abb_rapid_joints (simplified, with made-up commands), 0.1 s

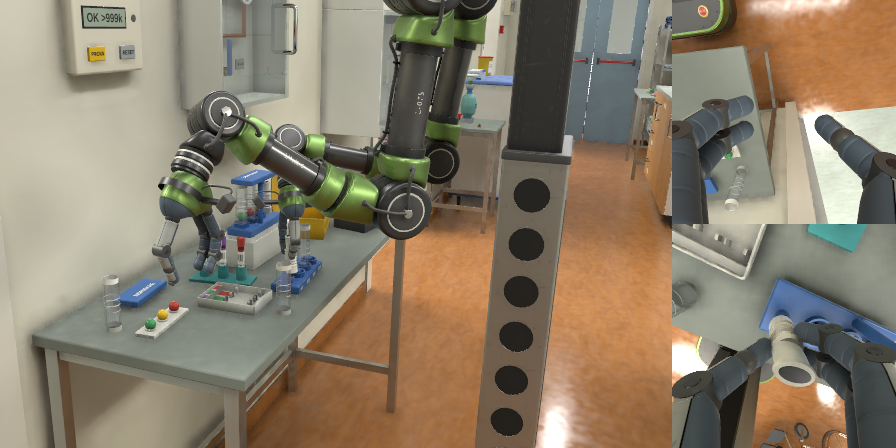R joints -29 1 101 37 -102 94, 391 17 100, 4 -5 -100, 55 -83 6, 15, tips 0 -16 144, 12 17 146, -12 15 146. L joints 37 -2 125 -25 -91 -147, 364 490 222, 0 0 -100, 21 98 0, 50, tips 0 35 146, 12 -33 146, -12 -33 146. Torso joints 704. Base. Camera -166 1354 593, 31 -91 -28, -94 -33 3
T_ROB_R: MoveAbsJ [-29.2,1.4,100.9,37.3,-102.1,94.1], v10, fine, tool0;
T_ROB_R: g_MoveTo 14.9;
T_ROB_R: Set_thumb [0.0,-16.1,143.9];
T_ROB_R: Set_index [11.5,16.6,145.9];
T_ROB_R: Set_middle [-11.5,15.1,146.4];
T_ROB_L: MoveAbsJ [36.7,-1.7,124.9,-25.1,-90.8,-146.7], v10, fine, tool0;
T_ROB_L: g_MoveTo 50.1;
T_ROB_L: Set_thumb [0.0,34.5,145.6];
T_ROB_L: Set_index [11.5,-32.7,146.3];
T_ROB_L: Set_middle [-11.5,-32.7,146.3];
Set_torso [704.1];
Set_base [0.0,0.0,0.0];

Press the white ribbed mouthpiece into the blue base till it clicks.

T_ROB_R: MoveAbsJ [-29.3,1.4,100.7,37.1,-102.0,94.1], v20, fine, tool0;
T_ROB_R: g_MoveTo 0.6;
T_ROB_R: Set_thumb [0.0,0.2,136.7];
T_ROB_R: Set_index [11.5,1.6,139.9];
T_ROB_R: Set_middle [-11.5,-0.9,139.3];
T_ROB_L: g_MoveTo 50.0;
T_ROB_L: Set_thumb [0.0,34.3,145.0];
T_ROB_L: Set_index [11.5,-33.8,146.4];
T_ROB_L: Set_middle [-11.5,-33.8,146.4];
Set_base [-0.1,-0.1,0.0];
